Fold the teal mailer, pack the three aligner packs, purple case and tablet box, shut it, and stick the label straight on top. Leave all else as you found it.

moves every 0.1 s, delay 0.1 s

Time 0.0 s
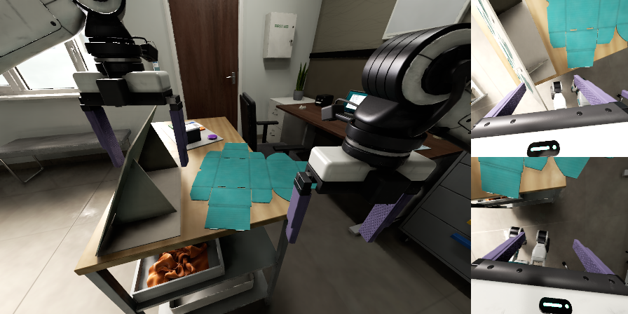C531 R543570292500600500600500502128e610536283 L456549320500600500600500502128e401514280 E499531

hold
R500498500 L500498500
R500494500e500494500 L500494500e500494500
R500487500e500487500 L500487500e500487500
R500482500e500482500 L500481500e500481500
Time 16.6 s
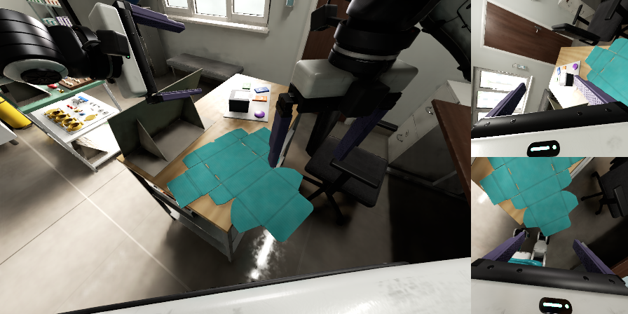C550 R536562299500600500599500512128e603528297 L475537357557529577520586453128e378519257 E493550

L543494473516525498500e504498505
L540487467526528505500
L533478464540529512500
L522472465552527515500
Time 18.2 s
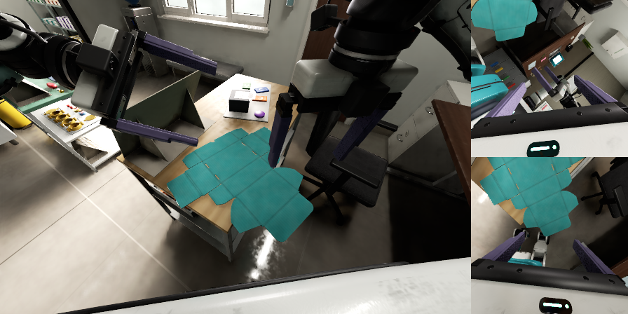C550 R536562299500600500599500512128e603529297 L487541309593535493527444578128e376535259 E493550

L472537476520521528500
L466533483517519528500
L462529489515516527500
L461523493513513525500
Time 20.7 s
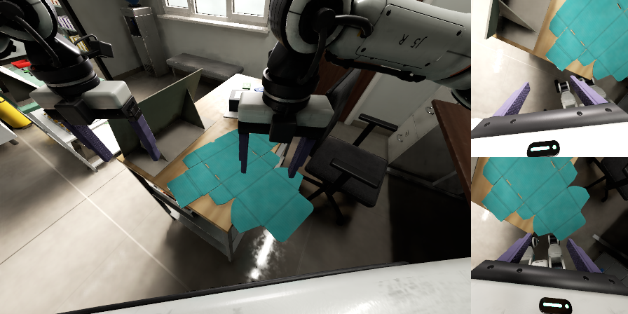C550 R519575300501600500599499487094e589522303 L438575310500600499600500502107e382523264 E493550

R447536503501522501460 L501539529501510500460
R448536504501521502460 L501539529501509500460
R448537504501521502474 L501538529501509500463
R448537504500521501500 L501538529501509500500
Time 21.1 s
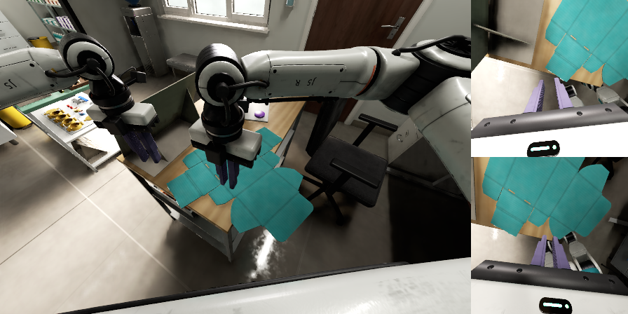C550 R494592302501600500588499453005e568528309 L438594324500600499599500486017e386531271 E493550

R448537503500521501500 L501540527501509500500
R451539503501520501500 L501542524501508500500
R464547503501515501500 L501544516501505500500
R479551502501509502500 L500543508
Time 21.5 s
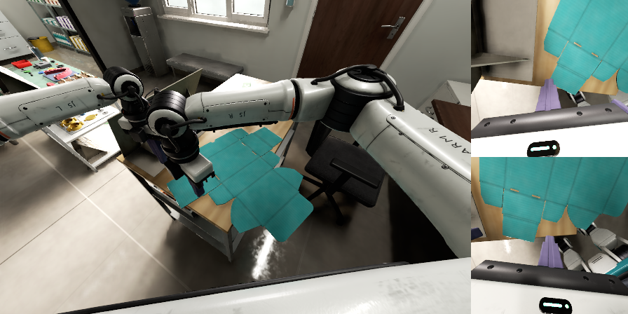C550 R472609304502600499570498428000e546536308 L439611336500600499596500473000e393538277 E493550

R491534500 L500527503502501500500
R497512500 L501509501
L500501500
R500500500
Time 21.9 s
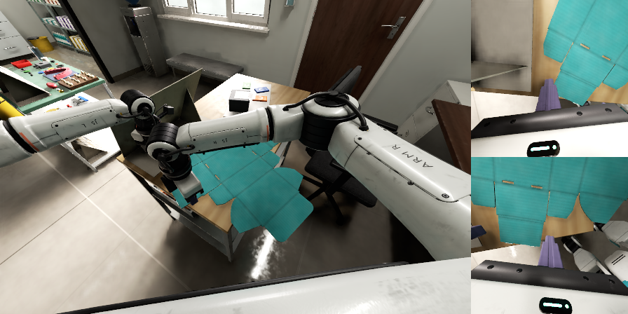C550 R466623304500600500564500423000e540544306 L439623338500600500596500471000e394544278 E493550

hold
hold
R499515501 L500515500500499500500
R497529503 L499529500500498500500
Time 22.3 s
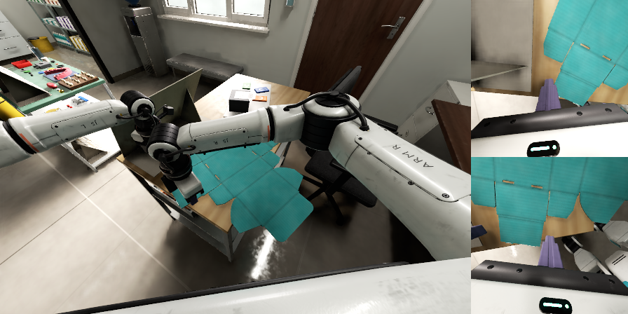C550 R466623304500600500564500423000e541544306 L439623338500600500596500471000e394544278 E493550

R497529503 L499529500499498500500
R498519502 L500519500500499500500
R497510504 L504509496501502500500
R494504507 L507504492500504500500
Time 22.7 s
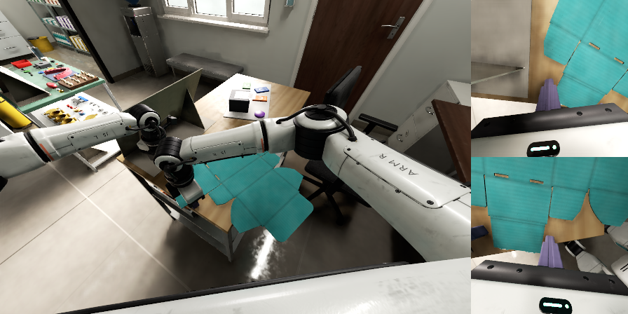C550 R465634305500600500564500423000e539550305 L438634338500600500596500473000e396549278 E493550

R494504508 L506504493
L503504495
hold
hold
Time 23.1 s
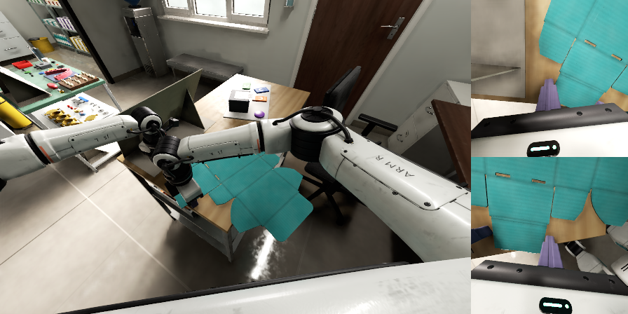C550 R464634306501600499564499423000e537550305 L440634337499600501595501470000e395549278 E493550

hold
R503502498501495501500 L502502486499504500500
R509500491501489501500 L504500473499508500500
R517500485501485500500 L507499464499509499500
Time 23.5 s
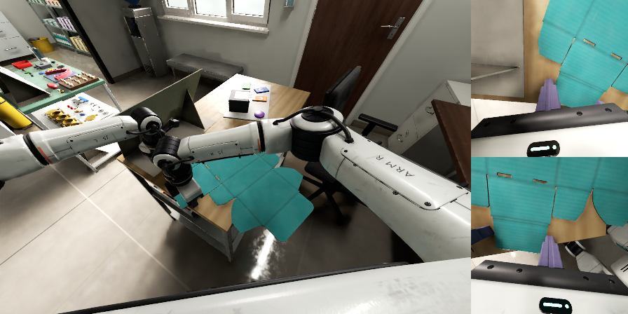C550 R464634306501600499565499424000e538550305 L440634336499600501595501469000e394549277 E493550

R521499483500484501500 L512499462498510499500e488497490
R524499484500483501500 L516500461498511499500e492497493
R527500486500483500500 L520500461498508499500e494497495
R530500487500482500500 L524500461498497499500e498501498
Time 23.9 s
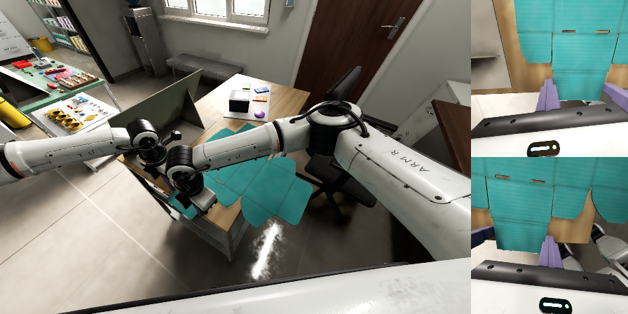C550 R474634298500600500582500443000e546548307 L443633320499600501589502454000e388548272 E493550

R534499488500482500500 L529500461498487499500
R537500490501481500500 L534500463498483499500
R537500492501481501500 L536500464498482498500
R538499494500482501500 L540500466499482498500
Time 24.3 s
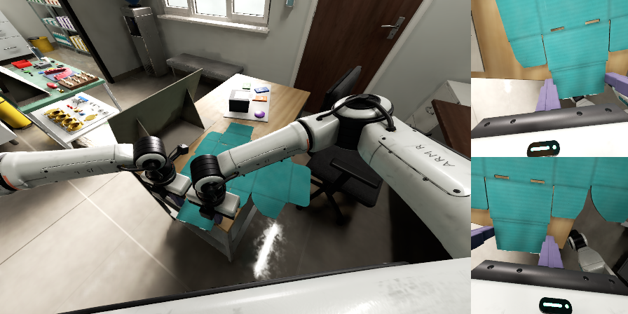C550 R487633292501600499593499464000e559546309 L452633307498600501593502464000e389549273 E493550

R539499497500483501500 L542500469499483498500
R537500498500483501500 L543500472498484498500
R535500499501484501500 L542499475498485498500
R532499501501485501500e531488493 L541499478499486498500
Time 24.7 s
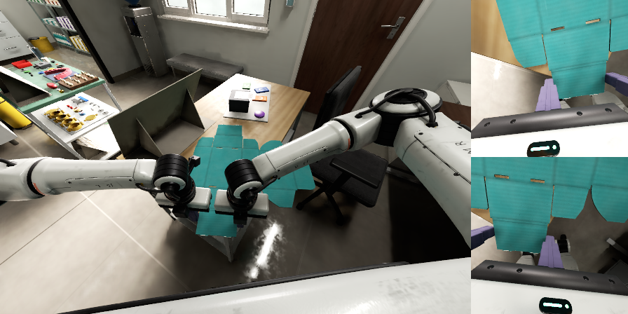C550 R507634290501600499600499493000e575543308 L469634293498600501600502494000e398553279 E493550

R528498502500487501500e528490492 L537499482500488497500
R515498501500492501500e517494495 L525499489500493497500
Re507499498
hold
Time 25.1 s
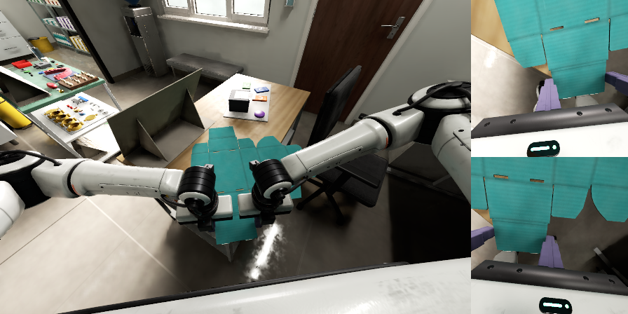C550 R519633290501600499599499511000e587539305 L481633286498600501599502511000e409558284 E493550

R496499501
L505500499499500498500
hold
hold
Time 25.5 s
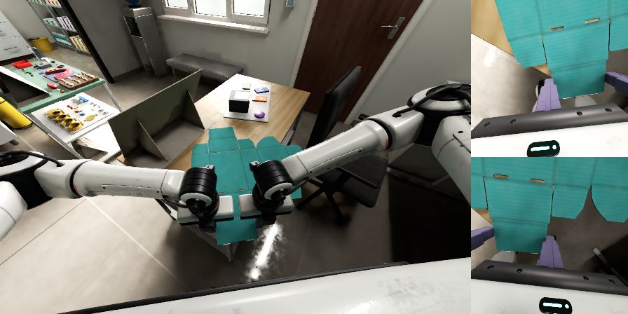C550 R520634290502600499599498512000e587540305 L482634286498600500599502512000e409558284 E493550

R511499502501495502500 L521499494500496498500
R527499503500490502500 L538499489500491498500
R534499504500487502500 L547500488500488498500
R534499506500485502500 L548500489500486498500
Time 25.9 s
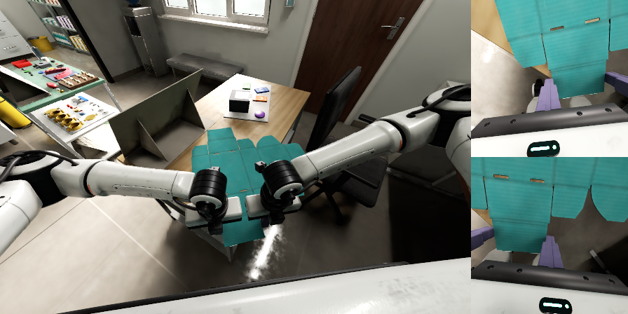C550 R526634290501600500598499519000e594539302 L489634284498600500598502520000e416560286 E493550

R532499508500484501500 L547500490500485497500
R529499510500484501500 L546500491500485497500
R527499512500484501500e525490480 L544500494499484497500
R525499514500484502500 L544500497497484495500
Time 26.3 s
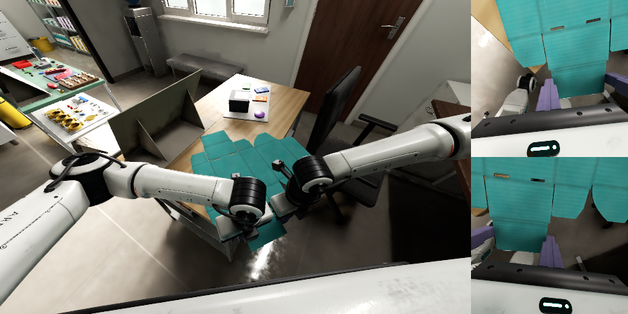C550 R541634294502600500591499541000e609536293 L507634279497600499591503541000e434564289 E493550

R521499516500483502500 L541499500496484494500
R518499516500484501500 L538499502497484494500
R514499517500488501500 L535499505497485494500
R512499518500492502500 L532499507497486494500
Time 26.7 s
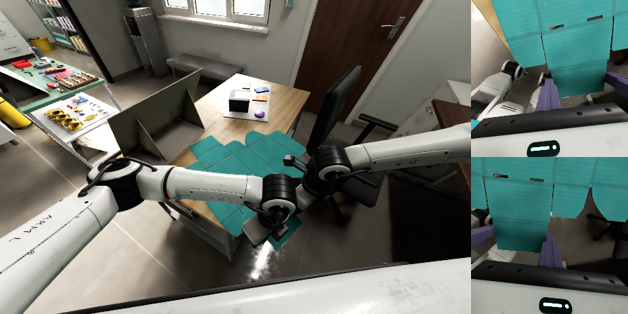C550 R553634301501600500579499562000e617532286 L523634278502600494578502562000e446568288 E493550

R509499519500499502500 L528499509498486495500
R506499516499504501500 L523499510498488495500
R501499509 L515499508499493496500
hold
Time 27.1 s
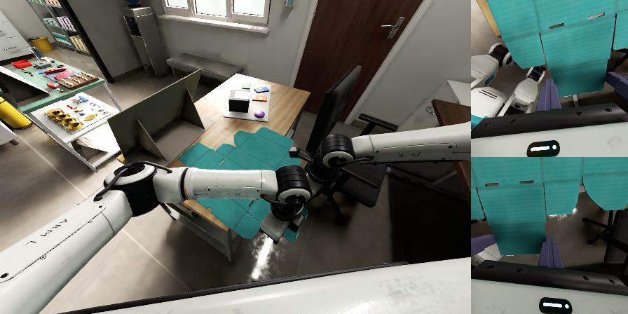C550 R558634310501600500576499565000e619532283 L533634281508599490565502576000e452569286 E493550

hold
hold
hold
R500500506499504502500 L511499508501495497500
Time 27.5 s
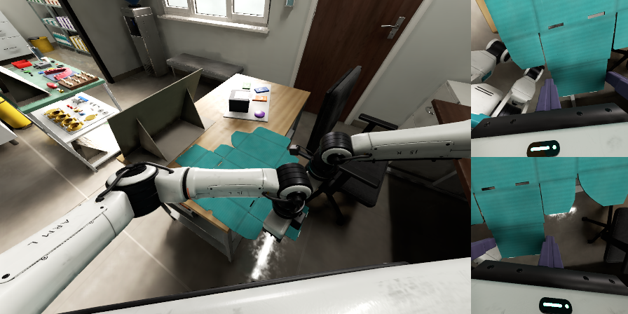C550 R559634311501600501577499564000e619532284 L534634281509599489563502578000e453569286 E493550

R503500516499507502500 L519499514500490495500
R503500522499507501500 L523499518499487495500
R501499524499507501500e491497509 L523499520498486494500
R498499525499507501500 L521499522499485494500
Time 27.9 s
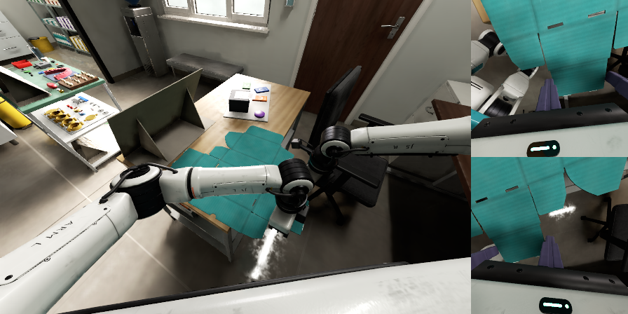C550 R560634316501600501581499559000e618532285 L539634284513599489555502583000e456570285 E493550

R495499525499506501500 L518499524500484494500
R492500524499505501500 L516499525500484494500
R490500523499505501500 L513500525500484494500
R488500521499504501500 L509499525500486494500
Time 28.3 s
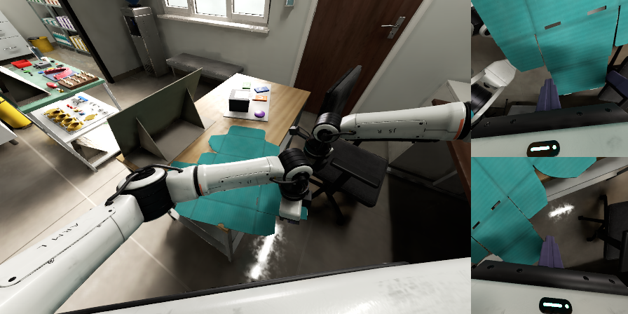C550 R560633329501600501586499551000e613531290 L547633292522597490535502594000e458571284 E493550

R488500518499503501500 L505499524501488495500
R491500509 L502500517502492497500
R496500501
R499500499499501500500 L500499502
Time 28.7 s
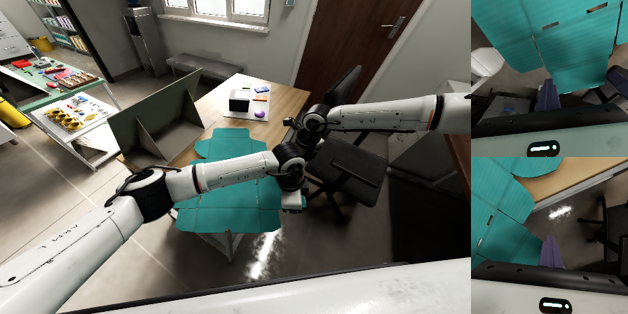C550 R556633339500600501589499547000e607532294 L550633300530595493516502599000e458571284 E493550

R500500502499502500500 L499499498
R500498505499502501500 L499498496e497503498
R501494507500502501500 L498492494e497501499
R501487504 L494472498500502500500e495490506
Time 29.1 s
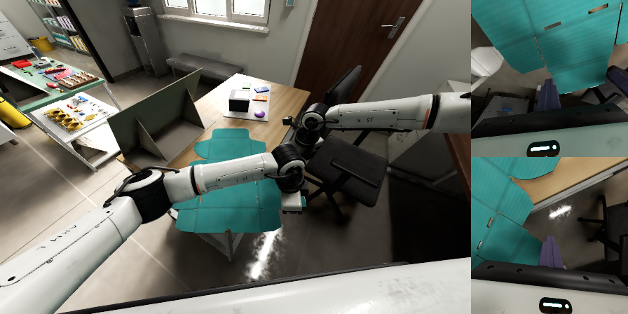C550 R556633340500600500589500545000e606533295 L550633300531595495516500599000e457572284 E493550

R500481501 L486457506501506501500e491481511
R499479500500501500500 L469467516502514502500
R498480501500502500500 L453487524503521503500
R496483501499505499500 L445498530504524504500
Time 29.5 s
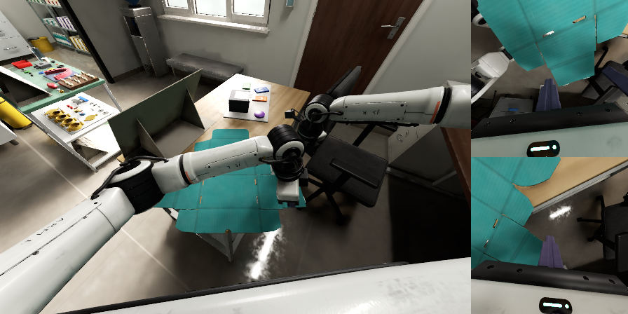C550 R556627342500600501590500543000e607530294 L543620302529596494526498597000e451567287 E493550

R493487502499509500500 L444500530504524504500
R492492502500510500500 L444500530504524504500
R493496502500510500500 L444500530504524504500
R493498502500510500500 L444501530504524504500
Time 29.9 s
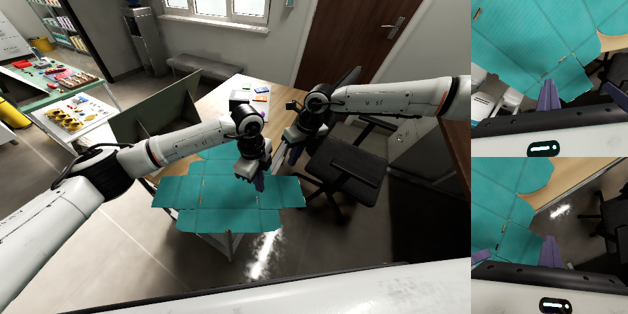C550 R554621342500600500594500534000e606528295 L522620313522597491555495584000e436562290 E493550

R493499501500511500500 L444501530505525504500
R492499501500511500500 L444501531505525504500
R492500502500510500500 L445500531504524504500
R493500502500510500500 L445500531505524504500
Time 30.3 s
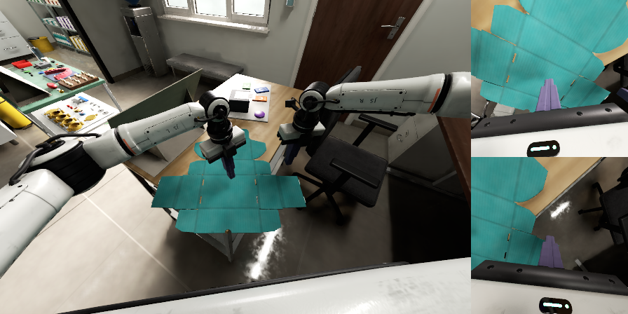C550 R551620343500600500598500519000e604527296 L497620327514599492582494557000e425557290 E493550

R493500502500510500500 L444500531505525504500e482493497
R492500501500510500500e494496503 L444500531505525504500
R492501502500510500500 L445501531505524504500
R494506502500509500500 L449507529504522504500
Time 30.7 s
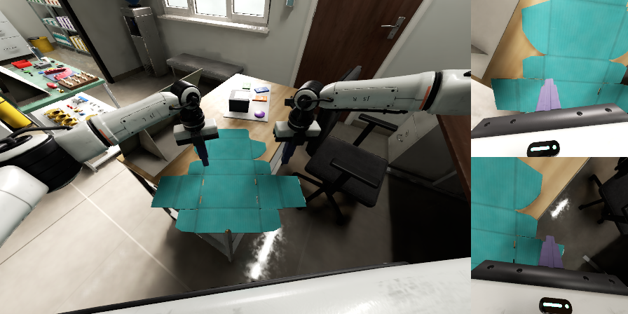C550 R547620343500600500600500502000e601527298 L469620342505600495598496519000e417553288 E493550

R496511501500506500500 L457511525504519503500
R498509501500503500500 L475508515503512502500
R499503500 L491503505
hold
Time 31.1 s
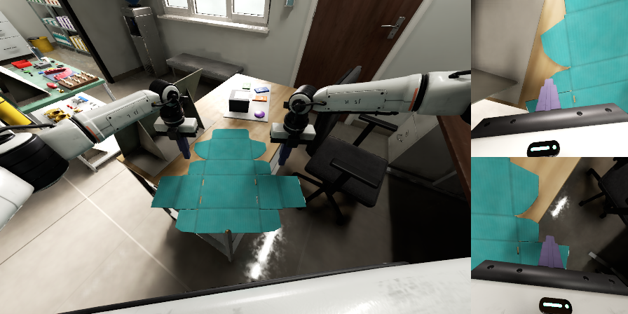C550 R545623344500600500600500492000e599528299 L451623352501600499600499492000e413551287 E493550

hold
hold
hold
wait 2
L501500500
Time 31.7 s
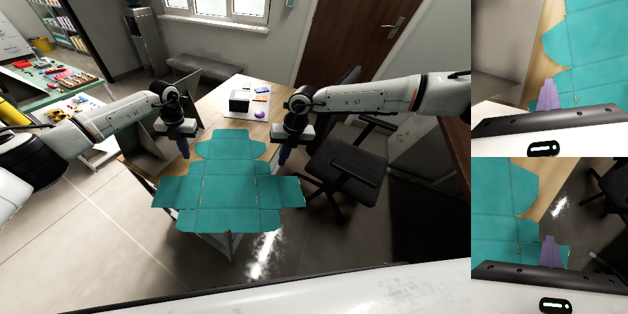C550 R545623344500600500600500492000e599528300 L451623352500600500600500492000e413551287 E493550

hold
L501500500
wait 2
R493513499500496500500 L495511486500496500500
R488526498500492500500 L491522474500493500500
R490526498500493500500 L491526477500494500500
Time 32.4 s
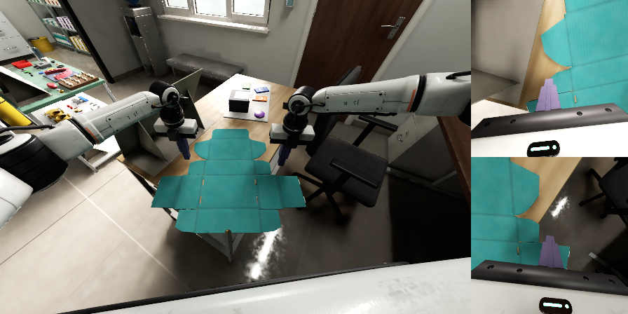C550 R544625344500600500600500494000e597529300 L451625350500600500600500494000e411553286 E493550

R494518499 L496521487500496500500
R494510500 L504513494
R492503500 L508504500
R495500502500501500500 L508500507499502500500
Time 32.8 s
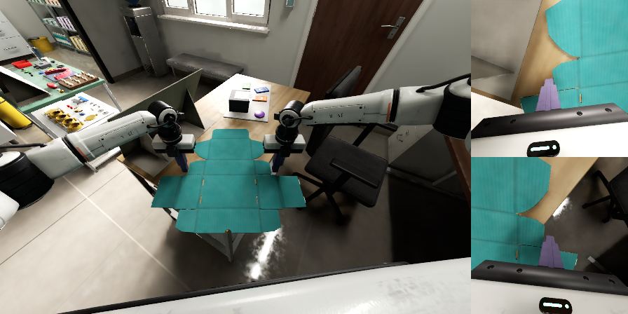C550 R540634343500600500600500500000e594534302 L449634343500600500600500501000e406557282 E493550

R499499504500503501500 L508499514500504500500
R500499505500504501500 L509499518500504499500
R500498505500504501500 L509499518500504499500
R499497503 L507497512
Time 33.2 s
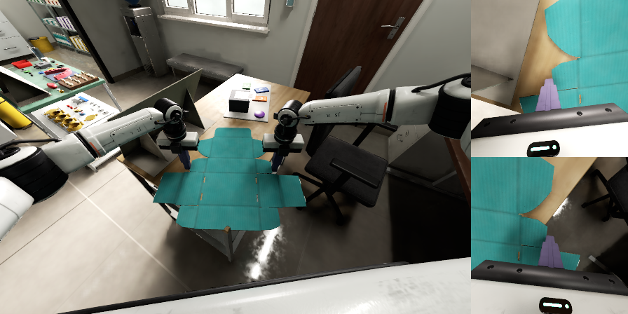C550 R541634345501600500600499497000e593534303 L451634347498600500600502498000e412557285 E493550

R498495501 L506495504
R496491500501500502500 L505491501501501498500
R494487500501500503500 L505488500501501497500
R492484500500500505500 L508484500500500495500
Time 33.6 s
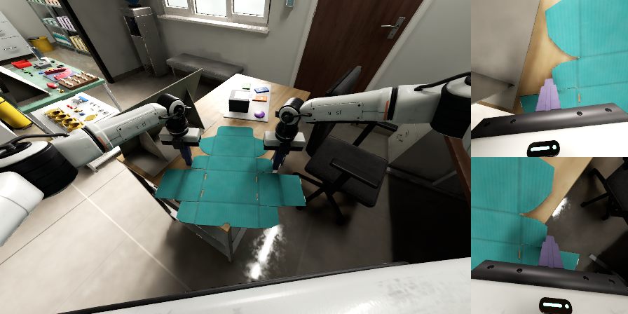C550 R542633345501600500600499495000e594533302 L452632350498600499600502495000e414555287 E493550

R490481501500500507500 L512482500500500493500
R483480501500500508500 L518481499500501491500
R476482501501500510500e503494498 L525482499499501490500
R469488501501500511500 L532488498499500489500
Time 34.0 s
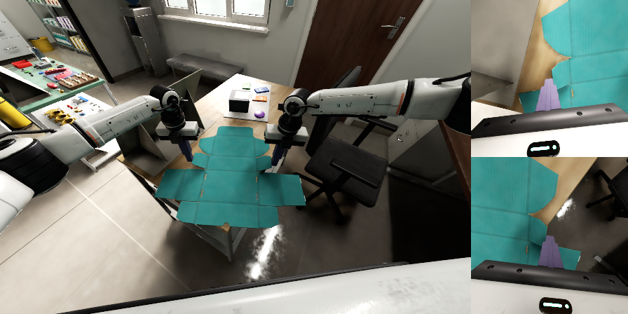C550 R539626346495600500600505494000e597531301 L454626351505600500600495495000e412553287 E493550

R465495502500500512500 L537495498499500488500
R467500503500500512500 L535501498499500488500
R468504502501500512500 L533505498499500488500
R472511501501500511500 L529512498500500489500
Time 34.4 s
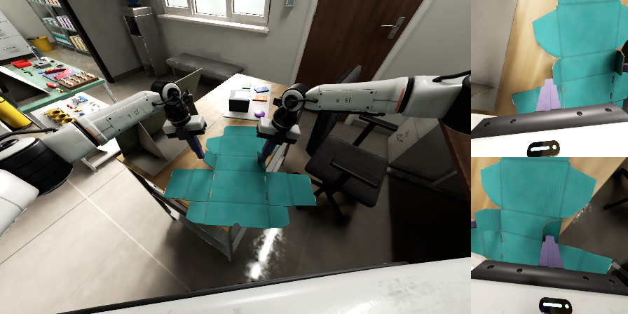C550 R524621346477597501597523494000e596532301 L469621350522597498597478495000e414554287 E493550

R477517502501500510500 L524518498500500490500
R483520501501500507500 L517519499500500493500
R488519501501500504500 L512518500500500496500
R493513501 L507513500
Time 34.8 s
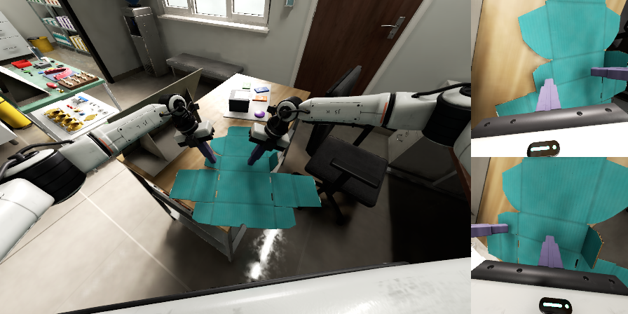C550 R515626347465594502593535495000e594539302 L479626349535594498594465495000e417561286 E493550

R499504500500500500500 L501505500
R507484499500500495500 L493485500500500505500
R517466499499500490500e501470500 L483467501501500510500e498490503
R531462499499500485500 L469461502501500515500e494473506
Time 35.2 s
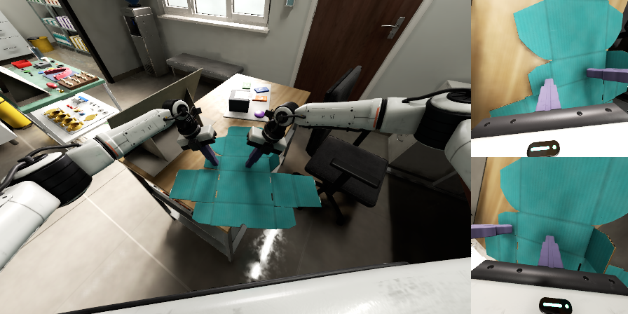C550 R514628347465594502594535495000e593539302 L480628349534594498594465495000e417561286 E493550

R542469495499500482500 L462470499500500517500
R549480486499500484500 L478479487500500511500
R551490475499500488500 L502489472500500502500
R550497469499500492500 L514496467501500498500
